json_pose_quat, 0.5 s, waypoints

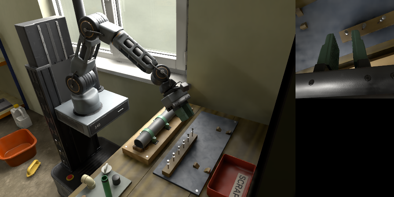R 629 55 106, 70 -11 -70, -16 -99 -1, 24. Base. Camera 961 -568 612, -55 66 -51, 79 61 -7
{"arm": {"position": [0.629, 0.055, 0.106], "rotation": [0.026, 0.920, -0.077, 0.383], "gripper": 0.024}, "base": [0.000, 0.000, 0.000]}

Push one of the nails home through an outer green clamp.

{"arm": {"position": [0.667, 0.049, 0.070], "gripper": 0.000}}
